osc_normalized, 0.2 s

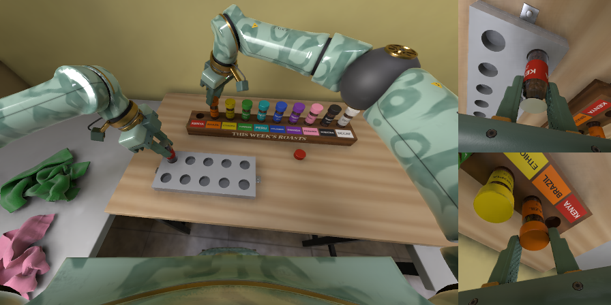R 607 52 124, 19 27 -94, -82 58 0, 36. L 422 181 89, 4 -34 -94, 100 8 1, 29. Base. Head 0 56. Camera 161 0 452, 56 0 -83, 0 -100 0

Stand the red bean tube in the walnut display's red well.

[-0.001, 0.004, -0.024, -0.070, 0.039, 0.001, 0.56, 0.001, 0.001, 0.022, 0.000, 0.000, 0.000, 0.64, 0.000, 0.000, 0.000, 0.000, 0.000]
